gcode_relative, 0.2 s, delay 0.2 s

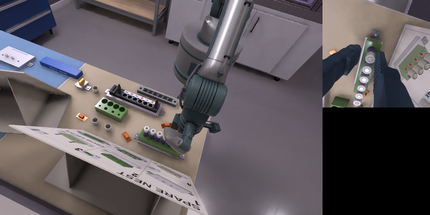R 674 -47 88, 0 0 -100, 99 -11 0, 29. Base. Camera 950 -111 605, -61 -5 -79, -26 95 14

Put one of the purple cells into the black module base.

G91 G1 X-0.8 Y0.0 Z-1.3 A0.0 B0.2 C0.0 S12.3
